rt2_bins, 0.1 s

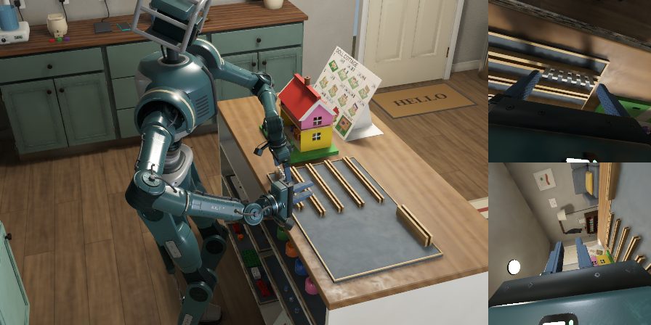R 489 -287 275, 74 68 -1, -1 0 -100, 24. L 378 121 62, 16 8 -98, -45 89 0, 110. Base. Camera 531 -1614 1213, -14 83 -54, 99 16 -2

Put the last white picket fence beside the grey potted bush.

0 128 128 128 128 128 128 200 129 128 124 128 128 128 0 128 128 128
